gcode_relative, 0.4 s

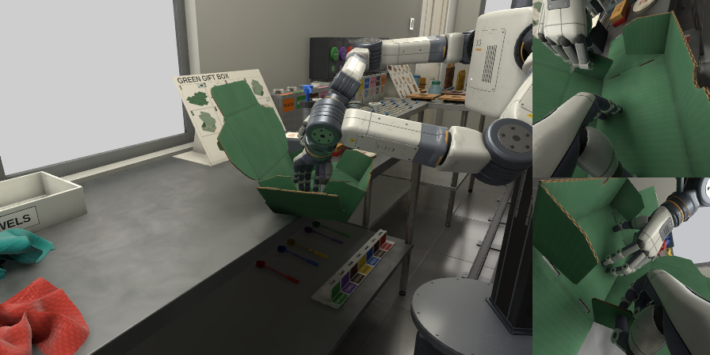R 611 137 63, 49 -8 -87, 17 99 1, 0, tips 17 36 106, 20 50 108, 6 45 63, -10 42 56, -22 42 51. L 590 293 14, 2 -1 -100, -17 99 -1, 96, tips 14 10 122, 22 -101 126, 4 -111 124, -13 -107 122, -28 -105 102. Base. Camera 637 1125 348, 8 -94 -33, -100 -8 -2

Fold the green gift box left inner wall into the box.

T1 G91 G1 X-13.9 Y2.7 Z-12.6 A0.0 B-2.7 C0.0 S0.0
T2 G91 G1 X0.0 Y0.0 Z0.0 A0.0 B0.0 C0.0 S85.7
